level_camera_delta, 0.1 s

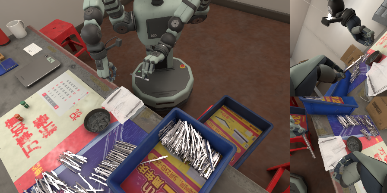R -196 545 536, 27 87 42, -24 48 -84, 0, tips 15 35 91, 16 44 92, 6 38 54, -9 35 49. L -64 529 495, -37 66 -65, 34 75 57, 0, tips 12 -33 105, 14 -45 106, 5 -38 52, -9 -36 47. Camera 1348, -9 80 60, 99 12 0

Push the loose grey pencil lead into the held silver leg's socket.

R503497513514504493500t501504497i501496498m500500500r500499501 L500500500t501489496i502510496m500500500r500500500
